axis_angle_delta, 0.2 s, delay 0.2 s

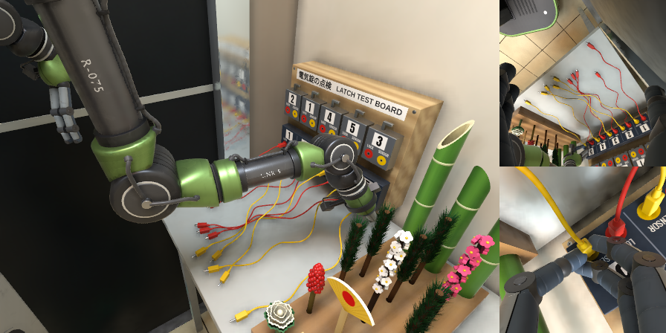R 232 -724 898, 51 -53 -68, 86 24 46, 0, tips 0 -4 141, 12 14 148, -12 -4 141. L 309 -93 1113, 8 -21 -97, 96 -26 13, 126, tips 0 75 145, 12 -74 147, -12 -74 147. Base. Camera -282 -404 1370, 83 -4 -56, -5 -100 0

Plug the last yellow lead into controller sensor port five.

right position: 0.4 0.1 0.2; rotation: -0.48 -0.72 -0.50 0.2; thumb: 0.0 -0.3 0.1; index: 0.0 0.3 0.0; middle: 0.0 0.4 0.1
left position: -0.1 0.1 0.0; rotation: -0.98 -0.18 0.02 0.1
